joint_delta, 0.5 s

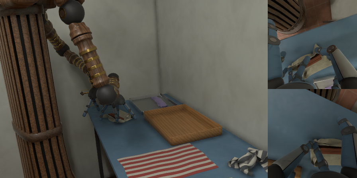R joints 79 24 -128 109 19 -93 9, 407 -64 43, 0 1 -100, 72 69 0, 0, tips 0 -7 182, 115 0 177, 0 11 183, -129 0 171. L joints 50 59 -136 119 33 -73 7, 394 120 73, 10 0 -99, -9 100 -1, 30, tips 0 25 179, 145 0 159, 0 -25 179, -145 0 158. Torso joints 583. Base. Camera -579 -1548 725, 59 76 -26, 77 -63 -8

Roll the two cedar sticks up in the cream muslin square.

R516465531498479466537500t500526485i500500500m500466479r500500500 L500500500500500500500501t500501500i502500498m500500500r499500499 B500500500
